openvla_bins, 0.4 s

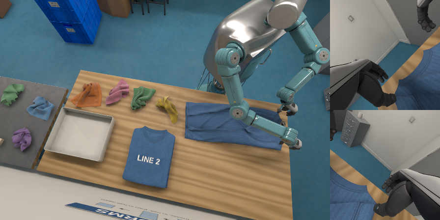R 763 219 1117, 1 37 93, 96 25 -11, 44, tips 15 17 124, 21 77 125, 4 76 126. L 800 19 1197, 1 37 93, -96 -24 11, 44, tips 15 -17 124, 21 -76 126, 4 -77 126. Base. Camera 1982, -1 -37 -93

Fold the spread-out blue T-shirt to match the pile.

129 129 129 129 127 128 117 128 128 128 128 128 128 128 128 128 128 129 128 129 126 128 117 128 128 128 128 128 128 128 128 128 128 128 128
